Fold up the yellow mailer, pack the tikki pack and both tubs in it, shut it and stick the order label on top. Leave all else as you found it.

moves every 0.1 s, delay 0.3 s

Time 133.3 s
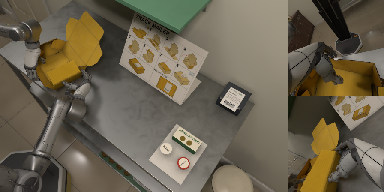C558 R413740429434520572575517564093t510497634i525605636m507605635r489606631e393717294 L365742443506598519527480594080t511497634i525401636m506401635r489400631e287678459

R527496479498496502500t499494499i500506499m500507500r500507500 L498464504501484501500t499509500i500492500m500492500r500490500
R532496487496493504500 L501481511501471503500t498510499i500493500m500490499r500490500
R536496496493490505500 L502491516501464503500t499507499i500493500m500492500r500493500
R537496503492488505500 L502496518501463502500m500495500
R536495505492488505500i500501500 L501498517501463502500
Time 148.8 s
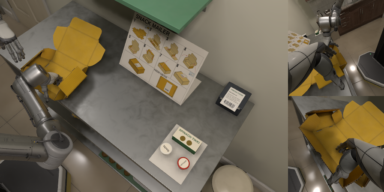C558 R384748414487597479515523596104t509490633i525613635m506611636r489613631e424696319 L341712444486597482420500560104t509510633i525389635m506388636r488387632e241662466

L495501527484470504500
L499505528481472504500
Rm499513497 L502509529479474504500
Rm499508499 L505512530477476503500
Rm499502501 L505514529476476502500
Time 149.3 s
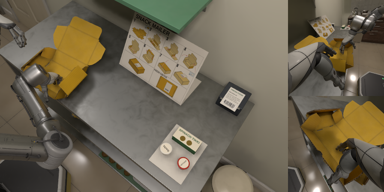C558 R384748414487597479515523596104t509490633i525613635m507618634r489613631e424696319 L338710457499588452400501504104t509510633i525389635m506388636r488387632e228661462

Rm499498502 L505514528476476503500
Rm499495503 L505513528476477503500
Rm499492504 L505513527476477503500
Rm499489504 L505513526476476503500
Rm499486505 L505514526477476503500
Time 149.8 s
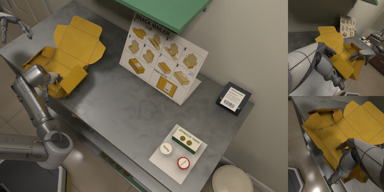C558 R384749414487597480514522597104t509490633i525613635m507628632r489613631e424696319 L341716474527558423411483457104t509510633i525389635m506388636r488387632e229667460

Rm499483505 L509520525478478502500
Rm499481505 L513527523481481502500e521515499
Rm499478505 L519537517489488502500e533520500
Rm499476505 L523542511496495501500e542523498
Rm499474505 L517529503e531516498
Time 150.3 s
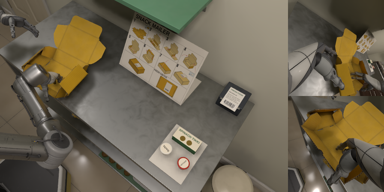C558 R384749415487597480514522597104t509490633i525613635m507627632r489613631e424696319 L345723489559523423437454438104t509510633i525389635m506388636r488387632e234674458

Rm499475504 Le512505499
Rm498478503
hold
Rm499488502
Rm499494502
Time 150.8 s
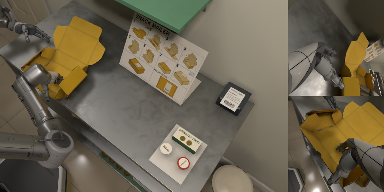C558 R384749415487597480514522597104t509490633i525613635m507613635r489613631e424696319 L353738495567515427444446437104t509510633i525389635m506388636r488387632e248683457

Rm499498502 L502499499
Rm499500502 L503499498
Rm499503502
Rm499505502
Rm499507502
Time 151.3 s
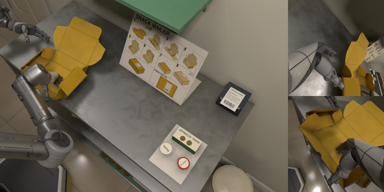C558 R384749415486597479514523596101t509490633i525613635m506601636r489613631e424696320 L353738495567516428444446437104t509510633i525389635m506388636r488387632e248682457

Rm499508501
Rm500510501
Rm500512500
Rm500514500
Rm499516500
Rm499517499
Rm499519499
Rm499520498
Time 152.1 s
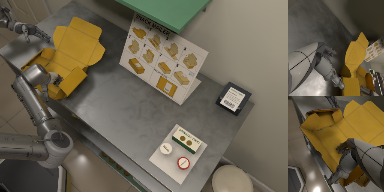C558 R384749414487597479514523596102t509490633i525613635m506604636r489613631e425696320 L354738495567516427444447437104t509510633i525389635m506388636r488387632e248683457

Rm500521498
Rm500523497
Rm500524497
Rm499525496
Rm499527496
Rm499527495
Rm499526495
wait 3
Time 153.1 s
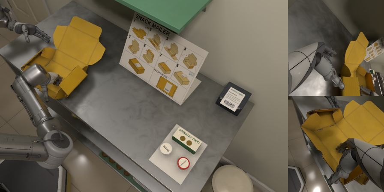C558 R384748414487597479514523596104t509490633i525613635m506610635r489613631e425696319 L354738495567516428444447437104t509510633i525389635m506388636r488387632e249683457

Rm499510499
Rm499505500
Rm499500502
Rm499496503
Rm499494503 L505500497
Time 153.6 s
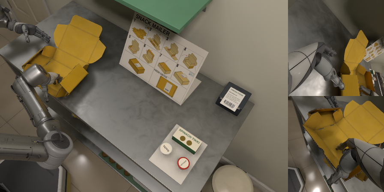C558 R384749414487597480514522596104t509490633i525613635m507627632r489613631e424696319 L354738495567516428444447437104t509510633i525389635m506388636r488387632e248683457

Rm499491504 L517500492498503500500
Rm500489504 L528499487495505499500
Rm500486504 L534499485495506498500
Rm500484504 L534499484495506498500
Rm499482505 L532499483496506498500
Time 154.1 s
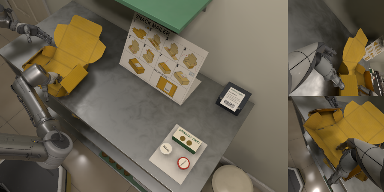C558 R384749415487597480515522597104t509490633i525613635m506626633r489613631e424696319 L358738493565514425442445439104t509510633i525389635m506388636r488387632e251683457

Rt500502501i500497501m499483504r500497500 L526498482499506497500
R499508496493500502500m499482503 L513496484504504495500
R499508498492499502500t501505501i500496501m499485503r500498500 L500494485508502494500
R499508499490499502500i500496500m499485503r500497500 L492493485509500494500i500498499e477505496
R499507499489500502500t501504500i500496500m500488503r500495500 L491493484509500494500i500498499e477504496
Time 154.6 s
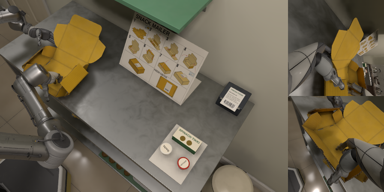C558 R384749415487597480514522597104t509491633i525611635m507623633r489611631e424696319 L374737484557506418433445450104t509510633i525389635m506388636r488387632e269686456

R500507499488500503500t500503500i500497500r500495500 L491496485508501494500
R501508499487499503500t501503500i500496500m500489503r500495500 L492497486507503494500i500496499
R500508499487499503500t500499500m500489503 L493498486505504495500i500495498
R500508498487500503500i500497500m500489504r500496500 L493498486504504495500
R500509498488499503500i500497500m500488504 L493499486502504496500i500497499
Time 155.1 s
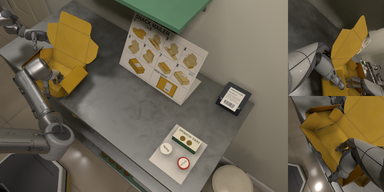C558 R385748417486595471513530594098t510497634i525605636m507616632r489605631e425694325 L370735477556513418427462443104t509510633i525390636m506388636r488387632e258689453

R500509497488499503500r500495500 L493500486501505497500
R499510496487499503500t500501500i500497499m499490503 L494501486500504499500
R500509498487499503500i500497499m499492502r500495500 L494502488499503500500
R500508498488499503500i500496500m499494502 L494503489497503500500i500501500
R500508499489499502500t501512503i500497501m500499502r500497500 L495503491497503500500i500502500
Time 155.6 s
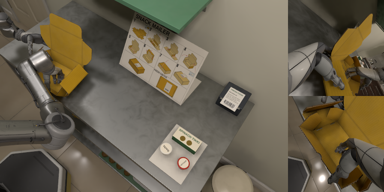C558 R385747420485590460510542590092t509493633i525599636m507603633r489599631e425691334 L365735470551514415420471447104t509510633i525385634m506387635r488387632e253692450

R501507499489499502500t501526503i500493501m500498501 L496502492i500502501
R501507499490499502500t502538501i499489500m500497500e496493518 L497501493500502500500i500502501m500503500
Rt501536500i499489499 Lr500501500
Rt502532496i499487498m500493500r499500501 L500500497500501500500m499504501
Rt501523495i500489498m500490500r499497501 Lm499504501
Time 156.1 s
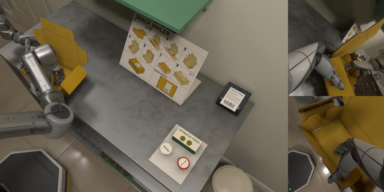C558 R386747421483584448507553584081t509494634i525590636m507592634r489593631e424687342 L363736466548511413419469451104t509510633i525386634m507385635r489386631e251693449

Rt500514497i500490499m500487500r499495501
Rt499502499i501499500m500493500r500493501 L499501497501499500500m498505501r500502500
Rt498496501i501504501m500499501r500492501 L496503493505494499500i500501501
Rt498495501i501506501r500491500 L493503489509491497500m498505501r499502501
Rt499497501i500505501m500503501 L495502489510490497500e475503489
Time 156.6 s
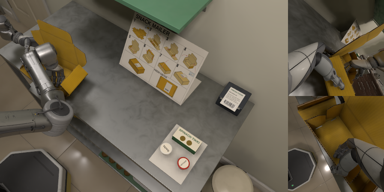C558 R386748420483581444507557582033t515526633i524571634m507579634r489586631e424686344 L362736465547512413418470451104t509510633i525387635m507386635r489385631e250694448

Rt499498500 L499502490508489498500
Rt499499500i500502501 L502501492505489500500i500499500m500503500r500499500
L504500493502489501500
Rt499500500i500501500 L504499494500490501500
Rm500504501 L503499494499490500500m501501500
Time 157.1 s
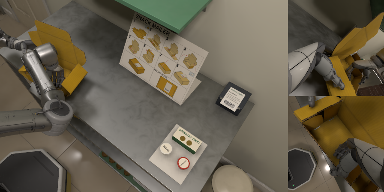C558 R385749420483581444506558581045t513516634i525577635m507576634r489575631e423687345 L361738462561521424426481436104t509510633i525388635m506389636r488388632e239695443

L504499495498490500500m501500500
Ri500501500 L506498493498491500500
L506498493500490499500e514456540
Rt500501500 L503500494503490498500m500499500e518460536
Ri500501500 L500503496505491497500t500499500e510488512
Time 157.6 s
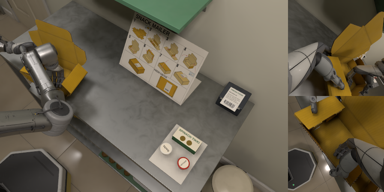C558 R386749420483581444507558581048t512514634i525579635m507576634r489575631e424687344 L363738460575522437441480422104t509510633i525387635m506389635r488387632e233690445

Rt500501500 L499505495507494496500e501510494
L499505495508497495500m500499500e498517488
L499508495507499496500e498519487
Li500501500
L500510496505499499500
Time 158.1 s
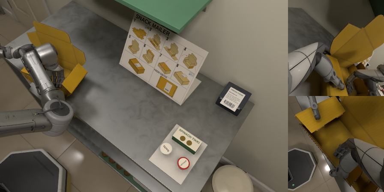C558 R386749420483581444507558581049t512513634i525579635m507577635r489575631e423686344 L364738459584521450452488413104t509511633i525387635m506388635r488387632e237678457

Rt500501500
hold
R500494499 Lt500499500
R500472496501499500500
R503454494505497500500i500501500r500501500 Lt500498500
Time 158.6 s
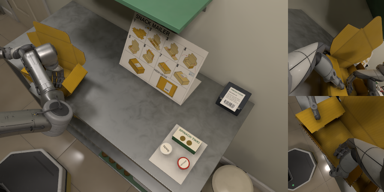C558 R385749420483581444507558581050t512512634i525579635m507577635r489575631e423687345 L364737459585519451452489413104t509510633i525388635m506388635r488387632e237680455

R511454492512492501500t500499500i500504500m500504500r500505501
R519463492519487501500t500502500r500508500 Lt501496500
R523470493522485501500t500499500i500508500m500508500r500513500 Lt501495501
R524474494523485501500t500502500i500504500m500504500r500508500
R524476495523485501500t500501500i500503500m500503500r500505500 Lt501495502
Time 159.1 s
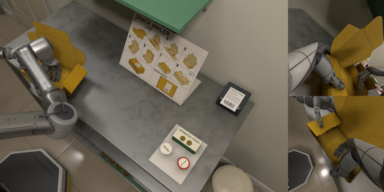C558 R388732418487588454500546589053t512513634i525582635m507582635r489578632e430682340 L364738459585519450452488413104t509510632i525388635m506388635r488387632e237680456

R524477495523485501500i500499500m500499500r500499500
R524477494523486501500t500501500r500499500
R525480493523485502500t500502500i500498500m500498500r500498500 Lt501496501
R527488493521483505500t500505500i500498500
R530496494518481508500t500501500i500500501 Li500502500
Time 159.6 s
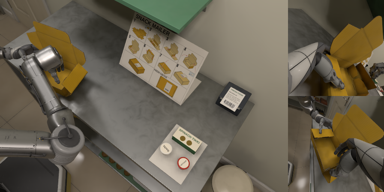C558 R401719417495600493473505596056t513515634i525587635m507587635r489587631e440678317 L364738459585519450452488413104t509509633i525388634m506388635r488387632e236680455

R533504495515479510500t500501500i500499500m500499500r500498500 Li500503501
R534509496512479511500t500505499i500496499m500497499r500498500 Li500505502
R533510497512479512500t500501500i500498500m500498500 Li500507502
R532510497512478513500t500503500i500499500r500498500 Li500506501
R531510496512477513500t500499500r500499500 L500509496i499505501
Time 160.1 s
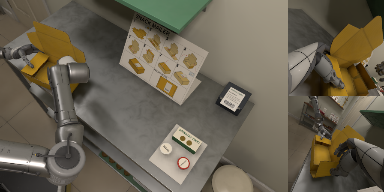C558 R416716415480595522444470577051t513518634i525585635m507585635r489585631e445668299 L364738458585520450452489413104t509509633i525389635m506388635r488387632e236680455

R524514499511478513500t500501500r500498500
R508525506511483513500t500505500i500497500m500498500 Li499504501
R491533512509488513500t500500501i500499500 Li500505501
R478533514506494511500t500499500 Li500506502
R475527513504498508500 Li500506502
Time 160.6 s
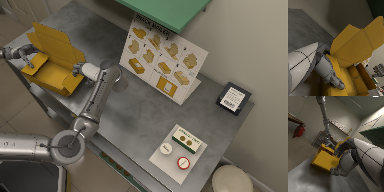C558 R429722414452583528430444545047t514520634i525583635m507583635r489583631e441676313 L364738459585520451452488413104t509510632i524392636m506388635r488387632e237679455

R485515507 Li499507502
Li499508501
Li499507501
hold
Li499506502
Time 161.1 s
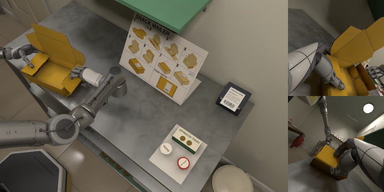C558 R421735420435569532437428530045t514520634i525582635m507581635r489582631e430686332 L365738459585519451452488413104t509511632i525392636m506388635r488387632e237679456

R499500500 Li499507502
Li499507501
Li499507501
hold
Li500506501
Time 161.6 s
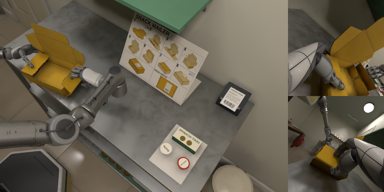C558 R421735420436570531437428530045t514520634i525582635m507581635r489582631e430685332 L365738459585519451452489413104t509511632i524392636m506388635r488387632e237680456

Li500507502
hold
hold
Li499507501
hold
R496502501500500501500 Li499505501
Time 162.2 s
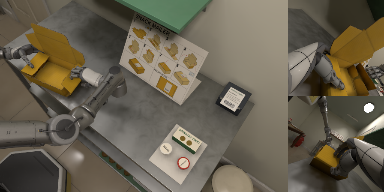C558 R421735420436570531437428530045t514520634i525582635m507581635r489582631e430686332 L365738459585519451452488413104t509511632i525393636m506388635r488387632e237680456

R488507506 Li499506501
R482508510500500501500
R479501511500500500500e496503503 Li500506501
R477496511498500497500t500499500m500501500 Li500507502
R476497510496500492500r500501500 Li500508502
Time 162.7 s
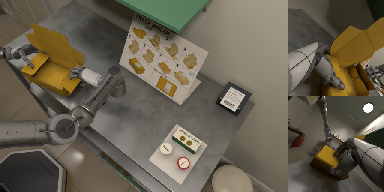C558 R419737421435569531438428530045t514520634i525582635m507581635r489582631e429687333 L365738459585520451452489413104t509511632i524394636m506388635r488387632e237680455

R479502508495500487500t500501500m500499500r500498500 Li499507501
R488510503493500483500t500506500i500498500m500498500r500494500 Li499507501
R495514500491500481500t501509499i500496500m500497500
R497514499491501480500t500507499m500497499 Li500507502
R496512499491500480500t500505499i500496499m500496499r500497500e511485501 Li500508502
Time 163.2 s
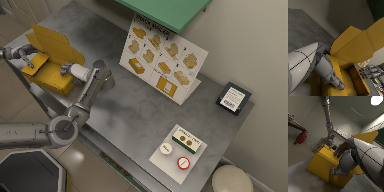C558 R408737426440575528432434533047t513519634i525582635m507582635r489582631e429688331 L365738459585519451452488413104t509511632i525394637m506388635r488387632e237680456

R496510500491500480500t499504500i500496500r500497500e510483506 Li500507501
R496510502491500479500t499503500i500497500
R496511502491500479500t499504500i500497500m500498500r500498499 Li499506501
R496510502492500482500t499506499i500496499m500497500r500498499 Li499508502
R496509501493500485500t499507498i500496499m500497500
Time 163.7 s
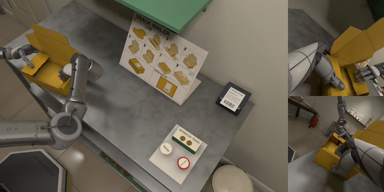C558 R406745426475596511413473542034t515527633i525577635m507577634r489575631e435681330 L365738459585519451452488413104t509511632i525394637m506388635r488387632e237680455

R498507500495500490500t499509498i500496499m500497500 Li499508502
R501503499498500495500t499510498i500497500 Li500507501
R502500498t499511498i500497500m500498500
R503499497t499511498i499496500m500497500
R503498497500500500500t498511497i499494499m500496499 Li499507502
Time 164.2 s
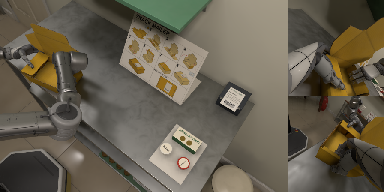C558 R406750427505600497410506543028t515529633i525572634m507574634r489573631e435676337 L365738459585519451452489413104t509511632i524394637m506388635r488387632e237680455

R503498498t498512497i499492498m500495499 Li499508502
R503497498t498512497i500492498m500495499r500499500 Li499507501
R504497498t498512496i500493498 Li499507501
R503497498499500499500t497512496i499493498m499497499 Li499505501
Rt497511496i499492498m499496499r500499500 Li499505501
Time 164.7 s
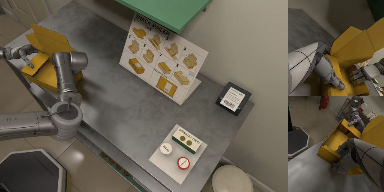C558 R407750426507600497410508543017t516536633i524568634m507569634r489573631e436675336 L365738459585519451452488413104t509511632i525393637m506388635r488387632e237679455

R500498499500500500500t496510497
R500501500t496511496i499491497m500496499r500499500 Li500505501
R500503500t496513496i499491497m500495499r500499500 Li500505501
R500504500t496514495i499490497r500498500
Rt495515494i499490497m500495498 Li499506501
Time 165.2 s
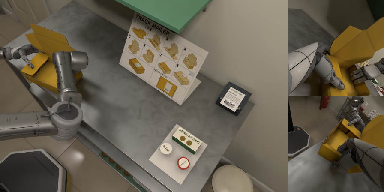C558 R409750425508600496410509543007t517542631i524564634m506565634r489571630e437675335 L365738459585519451452488413104t509511632i524395637m506388635r488387632e237679455

R500503499t495517493i499489496m500494498r500498500
R500503499t495518493r500498500
Rt495519492i498488496m500494498r500498500
Rt495520491m500494497r500498500
Rt495521491i498488495m500493497r500498500
Rt494520491i498487495r500498500 Li500507502
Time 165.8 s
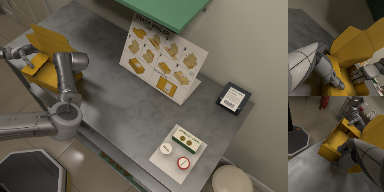C558 R409750425508600496410509543004t517542632i525562634m506563634r489567630e436675336 L365738459585520451452489413103t509510632i524395636m506388635r488387632e237680455

Rt494520491r500498500
Rt493520491r500498500 Li500508502
Rt493520491r500498499
Rt493520491r500498499 Li500508501
R500504499t492520492
R500506499t492520492r500499500 Li500506501
R500508499t491520491i499488495 Li499507502
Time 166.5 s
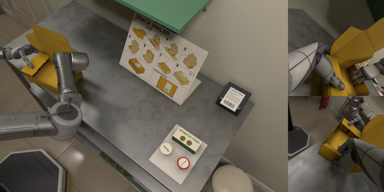C558 R409750425508600496410509543004t517542632i524562634m507563634r489564630e436675336 L365738459585519451452489413104t509511632i525393636m506388635r488387632e237680455

R500510499t491520491 Li499508502
R500511499t491520491r500499500 Li499508502
Rt502524490m499495499 Li500508501
Rt502525490r500499500
Rt502525490r500499500 Li500507501
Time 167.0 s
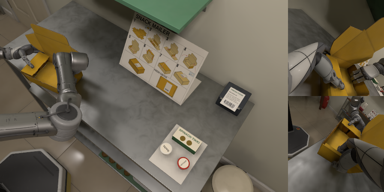C558 R408751425508600497410508543004t517541632i525561633m507562633r489563630e436675336 L365738458585520451452489413104t509510632i524393636m506388635r488387632e237680455

Rt502524490 Li500508502
Rt502524490 Li499509502
Rt502524490r500498500 Li499509502
Rt502524490 Li499508502
Rt502524490
Rt502524490r500498499
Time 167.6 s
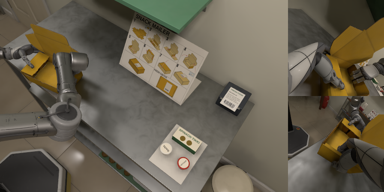C558 R408751425508600497410508543004t517541632i525561633m506561633r489562630e436676336 L365738458585519451452489413103t509510632i525394636m506388635r488387632e237680455

Rt502524490r500497499 Li500508502
Rt502524490 Li500508501
R501507498t502524490r500498499 Li500508501
R501504498t502524490 Li500508501
R501503499t502524490 Li499506501
